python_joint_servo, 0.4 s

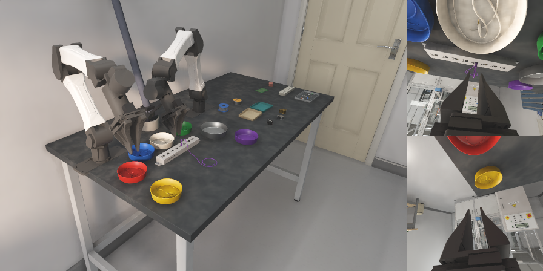R joints -7 -39 132 44 92 0, 295 -335 150, 68 -12 -72, 15 99 -2, 22. L joints 75 20 94 53 125 70, 225 -64 70, 60 -1 -80, 1 100 -1, 22. Camera 901 -824 614, -51 71 -48, 80 60 4
right.servo_j([-0.129, -0.685, 2.306, 0.761, 1.599, 0.006])
right.gripper.move(0.022)
left.servo_j([1.306, 0.355, 1.647, 0.931, 2.183, 1.228])
left.gripper.move(0.022)

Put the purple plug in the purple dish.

left.servo_j([1.256, 0.379, 1.719, 0.797, 2.177, 1.175])
left.gripper.move(0.019)
